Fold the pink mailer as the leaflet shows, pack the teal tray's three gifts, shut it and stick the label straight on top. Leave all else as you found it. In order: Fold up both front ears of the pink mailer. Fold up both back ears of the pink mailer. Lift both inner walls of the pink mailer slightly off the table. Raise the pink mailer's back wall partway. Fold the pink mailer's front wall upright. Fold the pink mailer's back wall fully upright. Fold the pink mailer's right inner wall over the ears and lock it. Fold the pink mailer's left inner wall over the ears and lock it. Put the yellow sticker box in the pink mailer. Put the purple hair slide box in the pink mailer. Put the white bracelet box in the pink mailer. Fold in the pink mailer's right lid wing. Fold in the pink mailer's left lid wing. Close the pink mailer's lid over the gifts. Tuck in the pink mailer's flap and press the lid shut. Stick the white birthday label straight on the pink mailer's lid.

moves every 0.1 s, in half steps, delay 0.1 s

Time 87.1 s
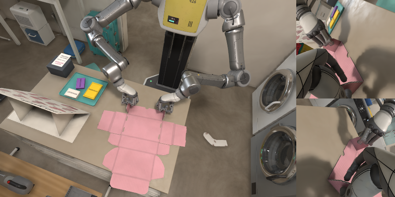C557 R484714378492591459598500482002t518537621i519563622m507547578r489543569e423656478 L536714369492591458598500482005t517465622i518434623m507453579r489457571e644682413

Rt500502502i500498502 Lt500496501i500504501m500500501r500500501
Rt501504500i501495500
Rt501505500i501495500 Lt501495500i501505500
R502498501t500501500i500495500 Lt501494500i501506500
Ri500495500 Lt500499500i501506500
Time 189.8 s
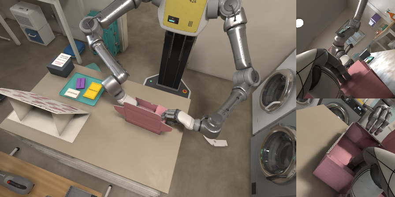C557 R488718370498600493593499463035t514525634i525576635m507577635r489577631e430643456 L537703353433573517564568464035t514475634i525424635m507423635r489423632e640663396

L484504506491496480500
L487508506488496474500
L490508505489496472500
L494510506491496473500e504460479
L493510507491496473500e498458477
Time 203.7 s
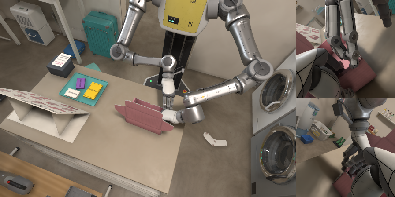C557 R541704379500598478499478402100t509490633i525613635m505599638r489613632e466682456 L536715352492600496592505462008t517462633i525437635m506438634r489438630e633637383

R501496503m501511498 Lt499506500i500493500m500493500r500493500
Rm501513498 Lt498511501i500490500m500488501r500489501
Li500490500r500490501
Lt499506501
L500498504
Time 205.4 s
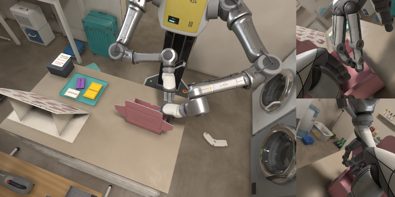C557 R537693380501598479505479402103t509490633i525613635m506612635r489613632e456676456 L536697352494600495593504464038t514476634i525422636m506422636r488422632e637625381

R401488532503474499500t499492496i500507496m500507496r500507496 L513472509499482497500t499505500i500495500m500495500r500495500e521474501
R402492527t499489495i500510494m500510494r500508495 L528484508502482501500t499509500i500491500m500491500r500491500e533482507
R404496524504502500500t499489495i500511493m500511493r500508495 L532490509502482504500t498511500i500490500m500489500r500489499
R401500522504512500500t499491496i500510493m500510493r500508494 L532492509502480504500t498511500i500489500m500489500r500489500
R401500522505516503500m500506496r500508495e443470559 L531492508501480503500t498511500i500489500m500489500r500489500
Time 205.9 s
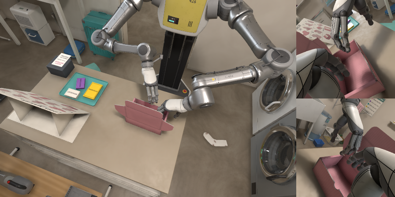C557 R511691387504598481518481403103t507478627i525624628m507624628r489623626e434667473 L540691354496600494598503479058t513486634i525412636m506412636r488411631e646620383

R399502524505516503500r500505496e446466558 L528492508501482503500t498511500i500489500m500489500r500489500
R401502522506518502500t500498499e453468558 L528492508502482504500t498511499i500489499m500489499r500489500
R399502521504518500500e458468559 L530492509502482504500t498511499i500489499m500489499r500489500
R402502520503518502500 L531492508501480506500t498511499i500492500m500489500r500490500
R403500521505516503500 L531494508502480504500t499509499i500493500m500491500r501492500
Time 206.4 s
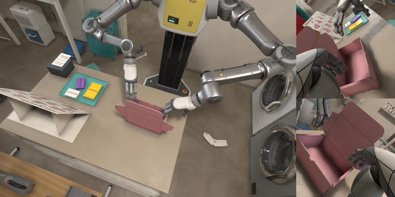C557 R485692393500599485503485401103t507475626i525629624m507628625r488629621e421658490 L548689355494600495600506496094t510504634i525394635m506394635r488393632e656618387

R401500522505516503500 L530492509502482504500i500495499m500495500
R401500522505518503500 L530492509501482503500
R401502522505518503500 L531492508501482503500i500499500
R402502520505518503500e476458549 L531492508502480504500
R402500520503518502500e479454544 L531494508502480504500
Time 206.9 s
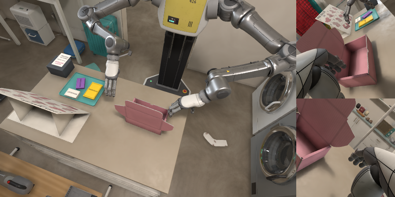C557 R458692398496599490488490401103t507475626i525629624m507628625r488629621e414648504 L556687357491599495599510514104t509510633i525387635m506387635r489387632e666619393

R403500521503518502500 L530494509501482503500
R403500521506516502500 L530492509501482503500
R401504522506516502500 L531492508502482504500
R406514521503516502500 L531492508502482504500
R433544516502512504500 L531494508502480504500
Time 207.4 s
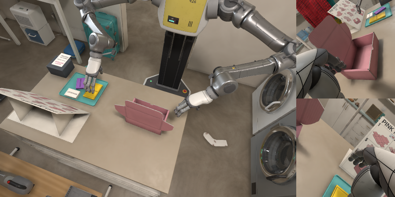C557 R432693403494600495473494404103t507475626i525629624m507628625r488629621e410638515 L563685359489599495594512531104t509510633i525388635m506387635r489387632e675620399

R463566510501508503500 L528494508501482503500
R486552503 L518496505501490503500
R497520501 L507498504
hold
hold
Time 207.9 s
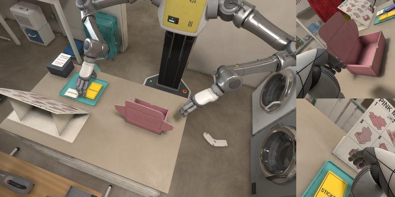C557 R424704405493600496468494405103t507475626i525629624m507628625r488629621e412643516 L568685360487599495590514541104t509510633i525388635m506387635r489387632e679622402

hold
hold
R503498502 L502498501
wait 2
R502496501
hold
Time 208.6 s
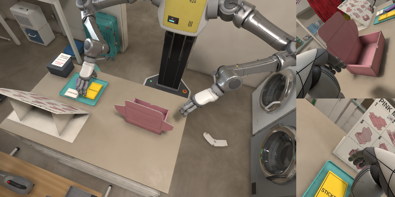C557 R425704405493600496468494405103t507475626i525629624m507628625r488629621e412643516 L568685360487599495590514541104t509510633i525388635m506387635r489387632e679622402

hold
R503526502t500499500i500499501r500499501
R503554502
R502564504 L502500501
R501554503e512530493
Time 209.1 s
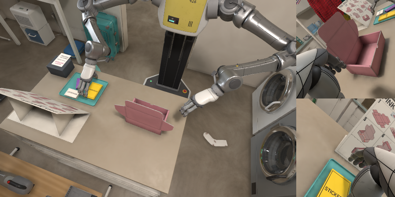C557 R425709405493600496468494405103t507474626i525628625m507628625r488629621e413647516 L568685360487599495590514541104t509510633i525388635m506387635r489387632e679622402

R501540503500498500500e509520494
R502526501
R503512502500500500500
hold
R501498503
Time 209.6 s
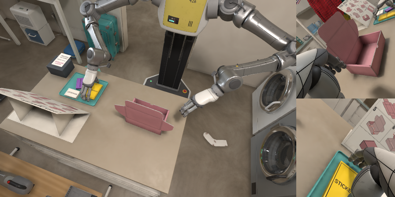C557 R425719405493600497469495405103t507474626i525628625m507628625r488628622e415652516 L568685360487599495590514541104t509510633i525388635m506387635r489387632e679621402

Rt500501500i500498501m500498501r500498501
Rt501505501i500495504m500495504r500495504
hold
Rt501505501i500495503m500495503r500495503
Rt501505502i500493504m500494503r500494503
Rt501505503m500495504r500495503
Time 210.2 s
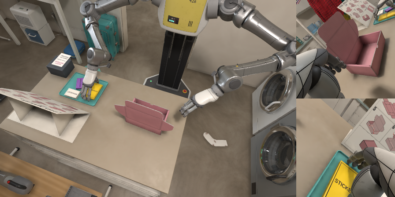C557 R425719405493600497469495405103t508480627i525622629m506623629r489622626e415652516 L568685360487599495590514541104t509510633i525388635m506387635r489387632e679621402

Rt500505503i500495503m500496503r500496503
Rt500503502i500495503m500495503r500496503
Rt499494497i500499500m500494502r500495503
Rm500497501r500494502
Rt500507502i500495501m500500499r500495501
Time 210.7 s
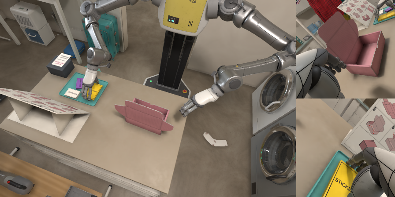C557 R425719405493600496469494405103t508480628i525616633m506615634r489615631e415652516 L568685360487599495590514541104t509510633i525388635m506387635r489387632e679621402

Rt500515505i500494502m500498500
Rt500519505i500492502m500497500r500498500
Rt500515504i500491502r500496501 L501498503
Rt499513503i499490503r500494501
R500500500t499512502i499491502
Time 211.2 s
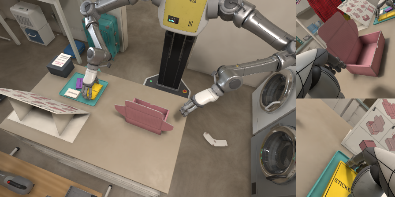C557 R425718405493600497469495405103t508484630i525615634m506615634r489613631e415652516 L568685360487599495590514540104t509510633i525388635m506387635r489387632e679622402

R500498500t499513502i499491502
R500490500t499512502i500490502
R500476500t498512502i500491502
R502458501t498510502i499490503m500495501r500499500
R502446501t499511502r500499500
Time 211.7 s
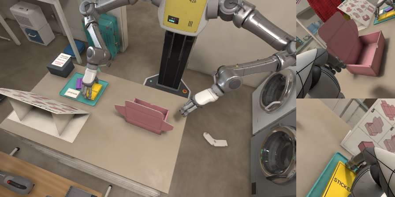C557 R425716405493600496469494405103t509489631i525609636m506613634r489608632e414651516 L568685360487599495590514540104t509510633i525388635m506387635r489387632e679621402

R500458500t499509502i500499500m500496502
Rt499508502i500501500r500498500
Rt498490499i501509497m500496500r500498500
Rt499491500i501509497m500496500r500496500
Rt499496500m500496500r500495500
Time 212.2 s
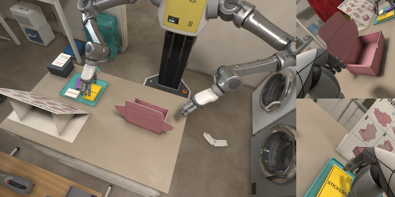C557 R425709405493600496469495405094t509495634i524603637m506607635r489606631e413646516 L568685360487599495590514541104t509510633i525388635m506387635r489387632e679621402

Rt501505500m500495500r500495500
Rt500503500m500495500r500495500
Rt500502499m500495500r500495500
Rt501503500i500509498m500495500r500495500
Rt501505500m500495500r500495500
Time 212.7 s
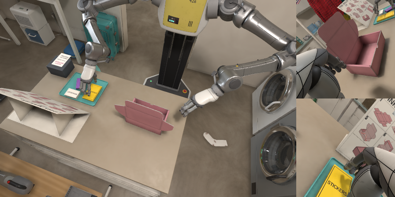C557 R425709405493600497469495405089t510496634i524604637m506599635r489598631e413646516 L568685360487599495590514541104t509510633i525388635m506387635r489387632e679621402

Rt501505500m500495500r500495500
Rt501504500m500495500r500495500
Rt501505500m500495500r500495500
Rt501505500m500495500r500495500
Rt501505500m500495500r500495500
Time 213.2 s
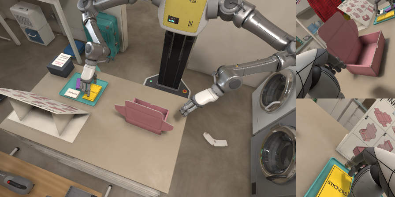C557 R425709405493600497469495405080t511504634i524610636m506591635r489590631e413646516 L568685360487599495590514541104t509510633i525388635m506387635r489387632e679621402

Rt501505500m500495500r500495500
Rt501505500m500495500r500495500
Rt501505500m500495500r500495500
Rt501505500m500495500r500495500
Rt501505500m500495500r500495500
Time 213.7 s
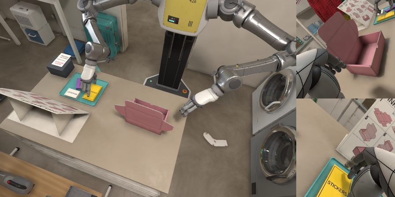C557 R425709405493600497469495405069t512511634i524610636m506583635r489582631e413646516 L568685360487599495590514541104t509510633i525388635m506387635r489387632e679621402

Rt501504500m500495500r500495500
Rt501504500m500495500r500495500
Rt501504500m500495500r500495500
Rm500495500r500495500
Rt500503501m500495500r500495500
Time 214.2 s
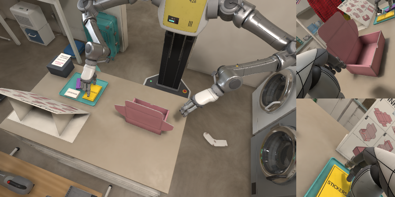C557 R425709405493600497469495405059t513518634i524610636m506576635r489574631e413646516 L568685360487599495590514541104t509510633i525388635m506387635r489387632e679621402

Rt500503501m500495500r500495500
Rt501503500m500495500r500495500
Rt501505500m500495500r500495500
Rt501505500m500495500r500495500
Rm500495500r500495500
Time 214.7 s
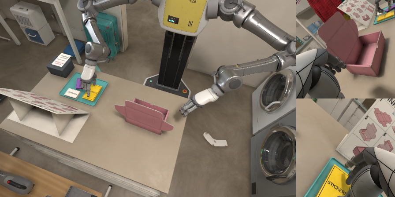C557 R425709405493600497469495405049t514523634i524610636m506568636r489566631e413646516 L568685360487599495590514541104t509510633i525388635m506387635r489387632e679621402

Rt501504500m500495500r500495500
Rt501505500m500495500r500495500
Rm500494500r500494500
R500498500t499491500i501486502m501510501r499510501
R498500492t498486500i500476500m500524500r500524500
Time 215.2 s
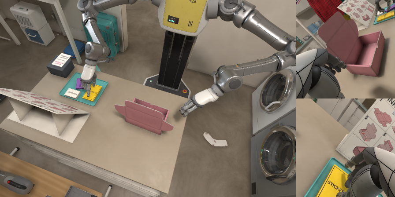C557 R425709405493600497469495405039t515529634i524610636m506560636r489558632e413646516 L568685360487599495590514541104t509510633i525388635m506387635r489387632e679621402

R497502482t497484500i500483499r500529500
R500506486t498487499i500497496m500520499
R500508496t498488499i500509498m500516499r500514500
R501510503t498489500i500511500m500515500r500514499
R501510503t498489500i500511500m500513500r500515499
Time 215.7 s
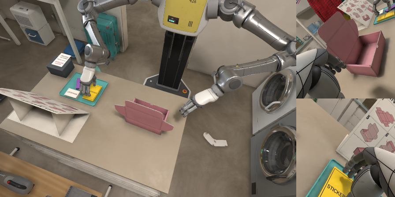C557 R424711402493600497469495405070t512507634i525595635m506593635r489592632e413648514 L568685360487599495590514541104t509510633i525388635m506387635r489387632e679621402

R501510503t498489500i500511500m500512500r500514499
R502512501t498489499i500509500m500511499r500512500
R502516501t499490498i500510499m500511499r500510499
R502522501t499490496i500510496m500511497r500510497
R499524502t499490495i500511495m500511496r500511495
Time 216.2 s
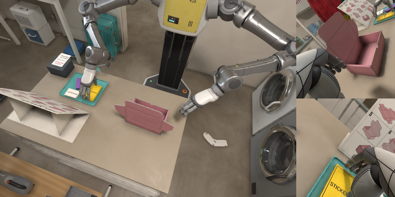C557 R425715402493600497469495405103t509490633i525612635m506612635r489613631e415651514 L568685360487599495590514541104t509510633i525388635m506387635r489387632e679621402

R501524503t499488494i500508495m500511494r500510495
R501522506t500497500i500503499m500497502r500498501
R501518506t500503502i500495502m500494503
Rt500497498m500494503
Rt499493496m500495502r500496503
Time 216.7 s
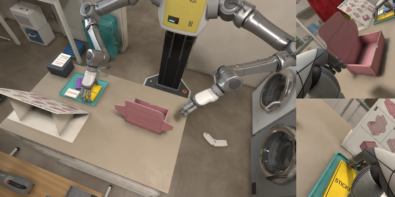C557 R424719402493600497469495405103t508480629i525616634m506616634r489617629e416654513 L568685360487599495590514540104t509510633i525388635m506387635r489387632e679622402

Ri500497501m500495502r500496502
Rr500495501
Rm500495500r500494500
Rm500495500r500495500
Rm500495500r500498500
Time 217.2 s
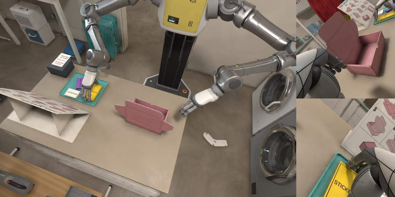C557 R424719402493600496469494405103t507475626i524612635m506611635r489610631e416654514 L568685360487599495590514541104t509510633i525388635m506387635r489387632e679621402

Rm500494500
hold
Rt500505502i500498501m500498501r500498501
Rt500511504i500495502m500497501r500497501
Rt499516506i500492502m500495501
Rt499513504
Rt499511503i500491502m500493500
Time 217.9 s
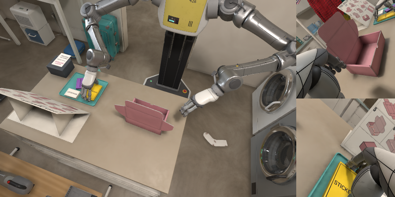C557 R425719402493600496469494405103t507478628i525611635m506609635r489609631e416654514 L568685360487599495590514541104t509510633i525388635m506387635r489387632e679621402

Rt498511503
Rt498510503r500496501
Rt498510503
Rt498511503
Rt498511503m500494501r500497500
Rt498511503
R500498500t498511503
R500492500t498510503
R500484500t498510503r500496501
R501472503t498510503
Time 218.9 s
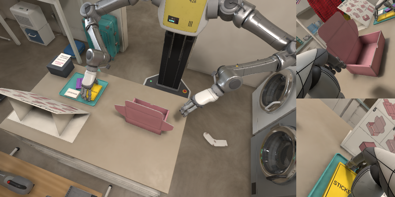C557 R424718402493600497469495405103t507478628i525610636m507609636r489609631e415653514 L568685360487599495590514541104t509510633i525388635m506387635r489387632e679622402

R501456503t498510503
R502446501t498510503
R502460501t498510503r500497500
Rt498510503
Rt498510502
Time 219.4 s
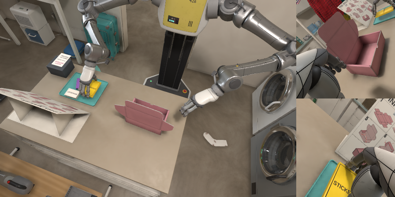C557 R425709402493600496469494405103t507478628i525610636m507608636r489609631e413648514 L568685360487599495590514541104t509510633i525388635m506387635r489387632e679621402

Rt498510502r500496501
Rt498509502
Rt498509503
R506486499499494502500t497509503
R516464494499484502500t498510503i499493502m500495500
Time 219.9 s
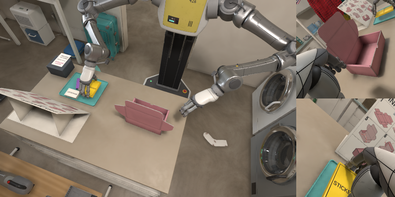C557 R425708402493600496470494405103t507477628i525609636m507608636r489608631e413647514 L568685360487599495590514540104t509510633i525388635m506387635r489387632e679621402

R528458489500474500500t498510503r500497500
R536470485500468500500t498510503
R539482484500464500500t497509502e492472479
R540486483498464499500t497509502i499491502r500495501e493472474
R540488483499464497500t497508502e494476472
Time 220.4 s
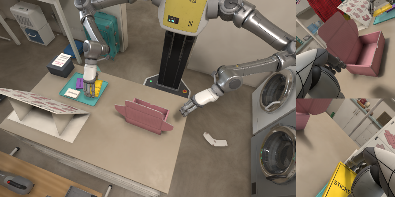C557 R434701398494600494498494400103t507478628i525610636m507609636r489609631e411639510 L568685360487599495590514541104t509510633i525388635m506387635r489387632e679621402

R539488484501464498500t497508502m500493500
R540486483500462500500t497508502
R540486483500462500500t497508502i500492502
R541488484500464500500t497508502r500496501
R541488484500464500500t497508502
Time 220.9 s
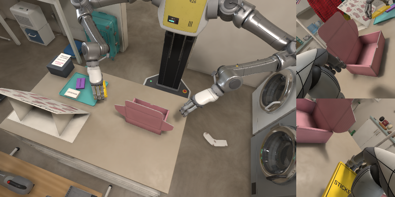C557 R444699393496600493532494405103t507478628i525610636m507609635r489609631e410633502 L568685360487599495590514541104t509510633i525388635m506387635r489387632e679622402

R540488483501464498500t497508502m499494500
R540486483501464498500t497508502
R539486484500464500500t497508502
R539488484500464500500t497508502
R540488483500464500500t497508502
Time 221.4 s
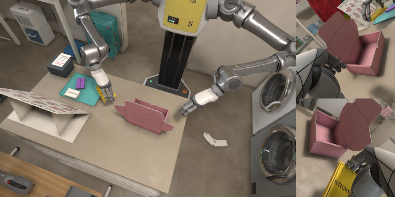C557 R454696388499600492561495421103t507478628i525610636m506609635r489609631e410628492 L568685360487599495590514541104t509510633i525388635m506387635r489387632e679622402

R542488482500464500500t496507502
R555488478500466500500t496507502
R572492473500468500500t496507502e523510434
R587496468500474500500t496508502m500494501e530512424
R593498467500480500500t496508502
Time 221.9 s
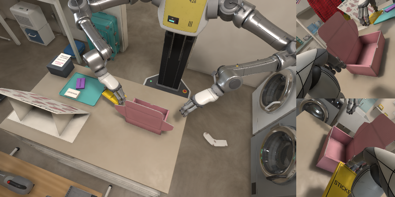C557 R468695382501600492580495441103t507478627i525610636m506609635r489608631e414629481 L568685360487599495590514541104t509510633i525388635m506387635r489387632e679621402

R591500468500484500500t496508502
R590498467500486500500t496508502
R591498468500484500500t496508502
R591500468498484499500t496508502
R591502468498484499500t496508502
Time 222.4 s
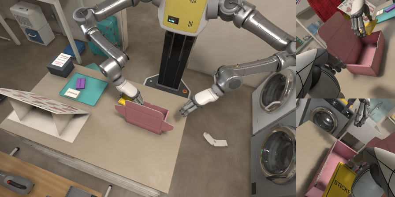C557 R495695371502600493589495455103t507478628i525610636m507609636r489608631e426635459 L568685360487599495590514541104t509510633i525388635m506387635r489387632e679621402

R591504468500486500500t496508502r501496501
R579520470500488500500t496508502e558520440
R558550476498490499500t496507502e552530455
R531574482498494499500t496507502r500497501
R509588489t496508502
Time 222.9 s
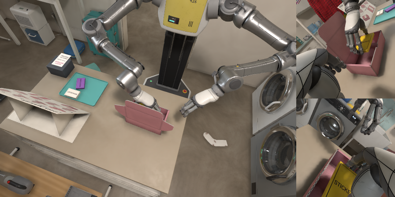C557 R512703364503600494593495464103t507478628i525610636m507609636r489608632e437639447 L568685359487599495590514541104t509510633i525388635m506387635r489387632e679621403

R496580495t496508502
R496556500t496508502r500498500
R498530503t496507502
R500516504t496507502i499491502
R499508502t498504501i500496501m500497500r500499500
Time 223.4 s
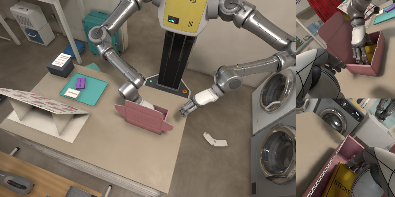C557 R512719363503600493593495465103t507478628i525610636m507609636r489609632e443649446 L568685360487599495590514541104t509510633i525388635m506387635r489387632e679621403

R499504502t500501500i500501500m500501500r500500501
Rt500499500
Rt500499500m500501500r500501500
Rt500499500i499500500m500501500
Rt500499500i500501500m500501500r500501500
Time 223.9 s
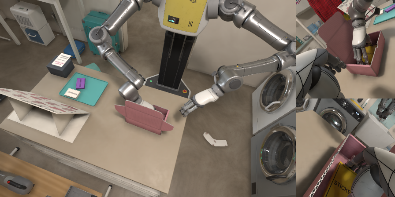C557 R512719363503600493593495464103t507475627i525612635m507610636r489611632e443650446 L568685360487599495590514541104t509510633i525388635m506387635r489387632e679621403

Rt500496495i500505497m500506498r500505498
Rt500493491i500512492m500511494r500510495
Rt500493492i500513490m500514492r500514492
Ri500515490m500512493r500509494
Rt500499499i500507495r500508495
Rt500501500i500502499
